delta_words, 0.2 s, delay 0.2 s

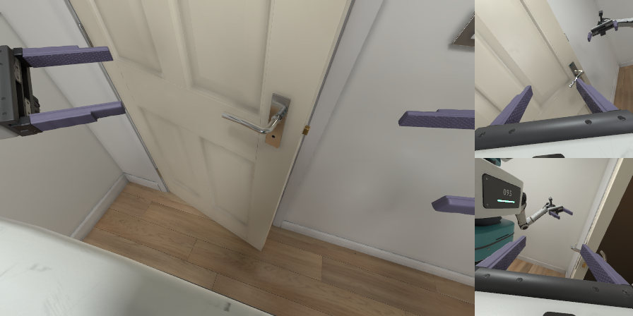R 259 205 173, -99 7 16, 15 -10 98, 128. L -220 178 319, 91 8 40, 34 41 -85, 102. Camera 1315, 0 77 63, 100 0 0

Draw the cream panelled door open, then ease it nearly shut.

R right 0 L right 67 down 17 away 2 tipaway 5 cw 5 tipleft 11 close 27
